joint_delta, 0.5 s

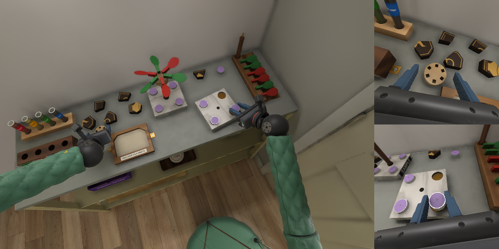R joints -5 -6 -9 108 22 -54 147, 697 -16 923, 69 47 -56, 56 -83 0, 35. L joints 37 78 -83 112 -3 -50 -73, 614 576 916, 68 28 -68, 38 -93 0, 79. Torso joints 944. Base. Camera 280 160 1696, 41 4 -91, -2 -100 -5

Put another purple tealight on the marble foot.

R502503497492508502492499 L500500500500500501500500
